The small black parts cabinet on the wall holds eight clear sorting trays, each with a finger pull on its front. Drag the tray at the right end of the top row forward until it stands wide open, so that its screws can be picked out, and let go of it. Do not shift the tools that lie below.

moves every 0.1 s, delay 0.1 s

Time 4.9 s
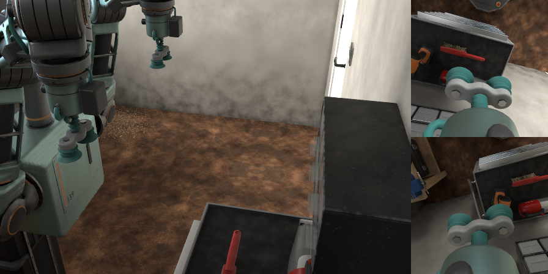C532 R456579376500600500523500597040e410569432 L477584468500600499523501597040e436570533

hold
R507502500499500499500
R519505500498499497500
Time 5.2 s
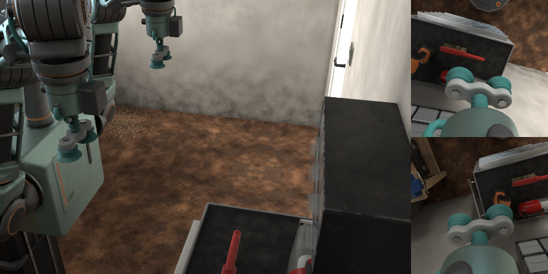C532 R457579376501600499523501597040e410569432 L477584468500600499523501597040e436570533

R532509500496498495500
R543514500495497493500
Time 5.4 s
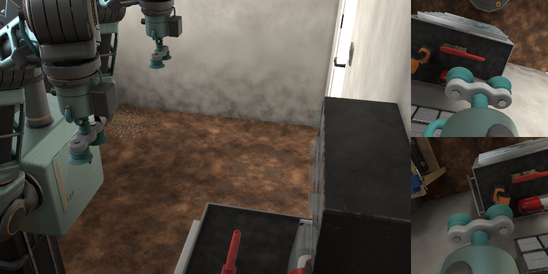C532 R464581376504600496522503598040e412570430 L477584468500600499523501597040e436570533

R548518500496497490500
R548521500496498488500
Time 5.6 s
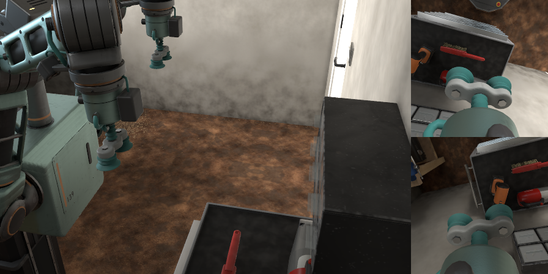C532 R474585376511599494520504598040e414570426 L477584468500600499523501597040e436570533

R546523500496499487500
R544525501497500486500
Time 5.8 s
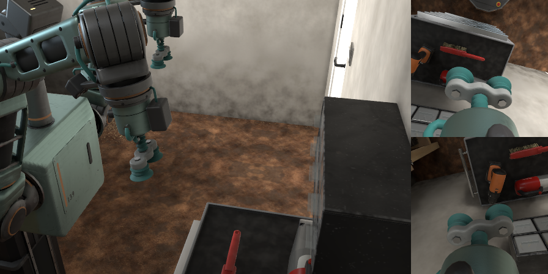C532 R485590376520598491519505598040e414571421 L477584468500600499523501597040e436570533

R543527502497500485500
R543528503497500483500
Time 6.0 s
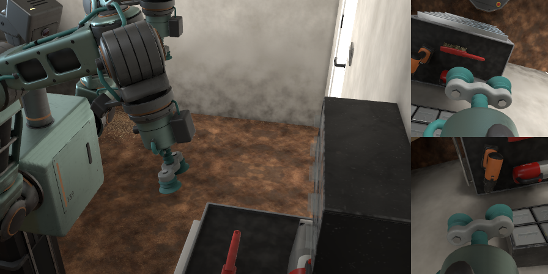C532 R494596376530595489520505598040e413571413 L477584468500600499523501597040e436570533

R540526505496500482500
R537523507496500481500e489513452
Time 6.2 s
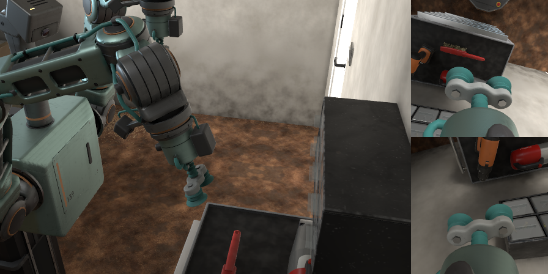C532 R503603377541590486521505598040e410573403 L477584468500600499523501597040e436570533

R533520509496500480500
R530518510495500480500
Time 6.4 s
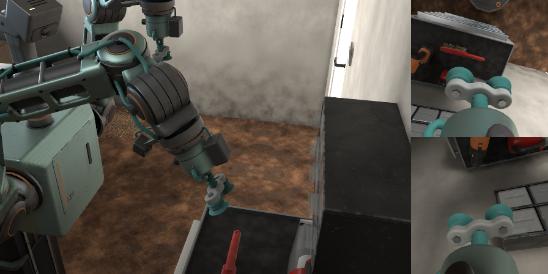C532 R510607379553583483522505597040e409576394 L477584468500600499523501597040e436570533

R526515512495499481500
R523513513496499481500
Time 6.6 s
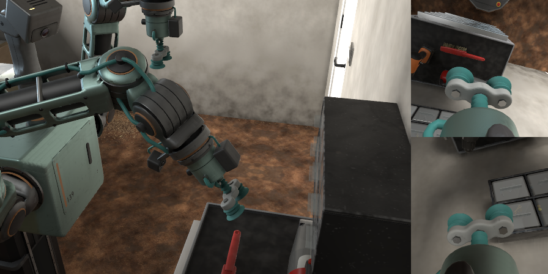C532 R515610380561577481522506597040e408577391 L477584468500600499523501597040e436570533

R520511513496498481500
R517510513496498481500
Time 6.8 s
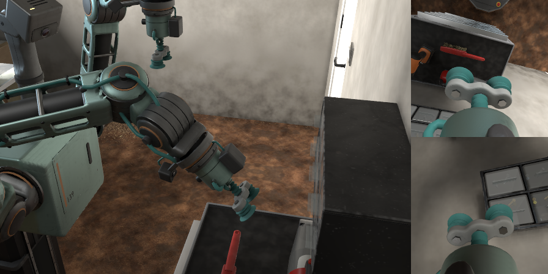C532 R521613384574564479522506597040e407580385 L477584468500600499523501597040e436570533

R514509513496499481500
R512508513497499481500
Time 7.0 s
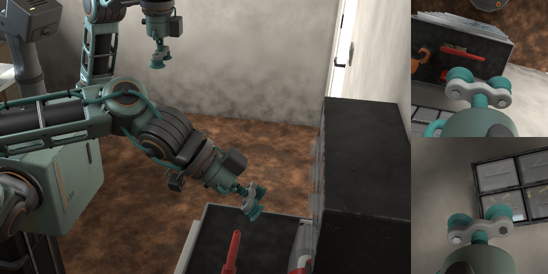C532 R524615387582553478523506597040e407582382 L477584468500600499523501597040e436570533

R511507513497498481500
R509506513497498481500
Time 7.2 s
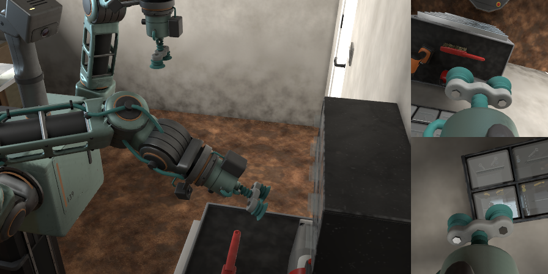C532 R526617389589540478522505597040e407583380 L477584468500600499523501597040e436570533

R507507512498499481500
R505506510498500481500
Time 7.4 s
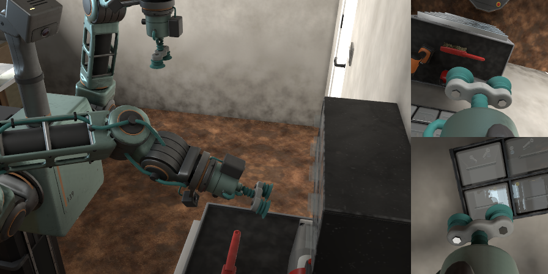C532 R528618392594527478522503597040e409585378 L477584468500600499523501597040e436570533

R504506508498500482500
R502505506498500485500
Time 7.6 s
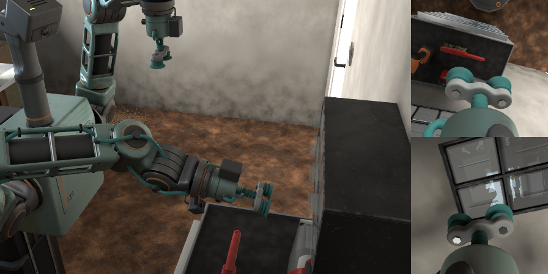C532 R529620394596514477523502597040e411586377 L477584468500600499523501597040e436570533

R501504504498500488500e508510492
R500503502499500491500
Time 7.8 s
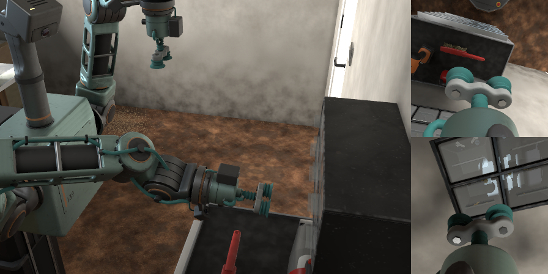C532 R529620395597505477523501597040e412588376 L477584468500600499523501597040e436570533

R500502501500500495500
hold
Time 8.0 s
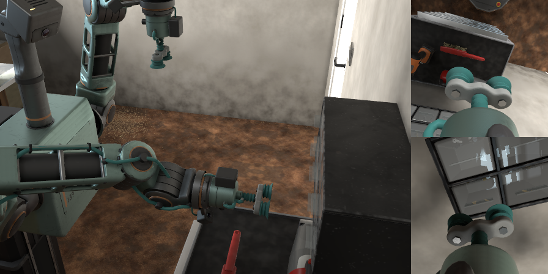C532 R529621395597501477523500597040e413590375 L477584468500600499523501597040e436570533

hold
hold
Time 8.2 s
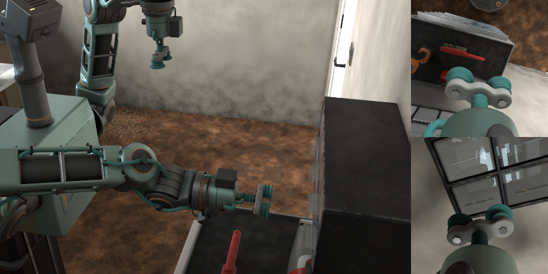C532 R529621395597500477523500597040e413590375 L477584468500600499523501597040e436570533

hold
R510502497
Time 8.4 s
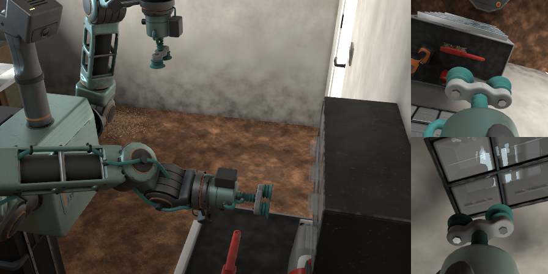C532 R529621395597500477523500597040e413590375 L477584468500600499523501597040e436570533

R520505493
R527507492
